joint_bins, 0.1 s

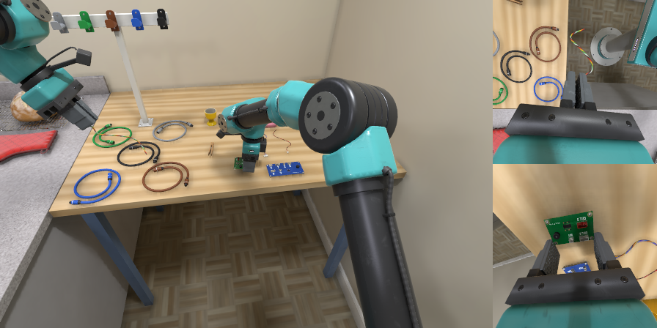R joints -21 52 81 -18 53 -53, 707 -36 32, 1 8 -100, 100 -8 0, 59. L joints 1 15 85 9 80 -92, 551 331 302, 1 -48 -88, -100 -1 0, 5. Camera 54 -3 608, 74 -3 -67, -4 -100 0

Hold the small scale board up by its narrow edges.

125 125 124 136 132 123 133 123 131 127 128 125 133 1
